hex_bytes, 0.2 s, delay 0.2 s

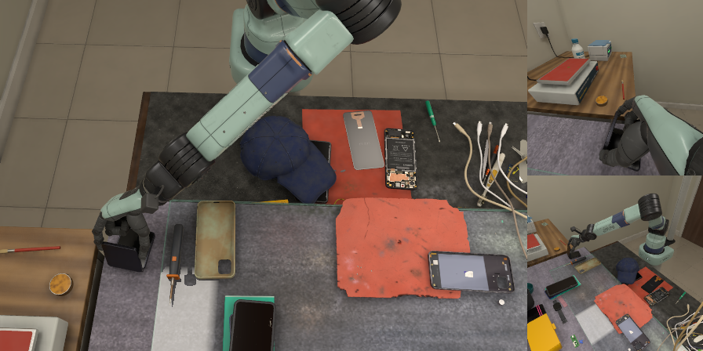R -271 915 289, -12 80 -59, -98 0 21, 45, tips 16 6 124, 15 88 125, 6 44 67, -10 41 59, -21 41 54. Camera 975, 0 90 44, 100 0 0

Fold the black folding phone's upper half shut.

74A8057F88087DF801B0A80080080080080080080080080080180C7F37FF8057F2
